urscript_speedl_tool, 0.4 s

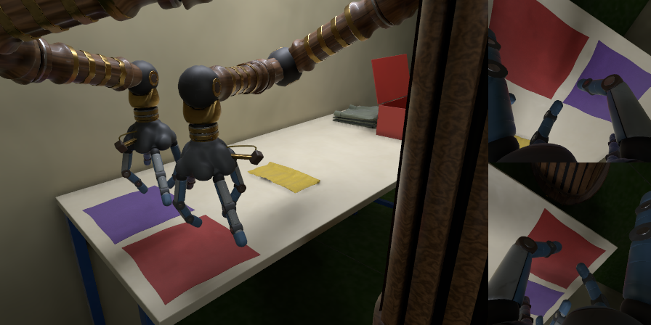R -87 389 682, 1 100 0, -88 1 -47, 48, tips 0 -34 179, 144 0 159, 0 34 179, -146 0 157. L -251 390 858, 0 100 0, -92 0 -40, 48, tips 0 34 179, 146 0 157, 0 -34 179, -146 0 158. Base. Camera 533, -1 36 93, 100 4 0

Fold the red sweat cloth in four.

speedl(in_tool([0.006, 0.039, 0.128, -0.01, -0.01, 0.13]), a=5) # right
rq_move(192) # right
set_thumb([0.000, 0.000, 0.000]) # right
set_index([0.000, 0.000, 0.000]) # right
set_middle([0.000, 0.000, 0.000]) # right
set_ring([0.000, 0.000, 0.000]) # right
speedl(in_tool([0.030, -0.015, 0.127, 0.01, 0.01, 0.02]), a=5) # left
rq_move(192) # left
set_thumb([0.000, 0.000, 0.000]) # left
set_index([0.000, 0.000, 0.000]) # left
set_middle([0.000, 0.000, 0.000]) # left
set_ring([0.000, 0.000, 0.000]) # left
set_base([0.000, 0.000, 0.000])
